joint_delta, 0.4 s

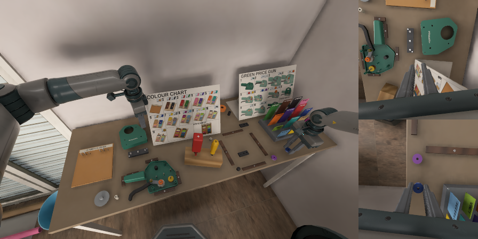R joints 76 73 -111 84 -91 55 -85, 500 -621 54, 0 0 -100, 99 11 0, 27. L joints 80 33 -90 100 81 -86 0, 605 145 200, 0 0 -100, 92 38 0, 18. Torso joints 900. Base. Camera 135 -7 762, 65 -4 -76, -6 -100 0

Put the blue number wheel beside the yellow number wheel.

R548526520714405587704473 L499499500498499501499500 T501 B500500500
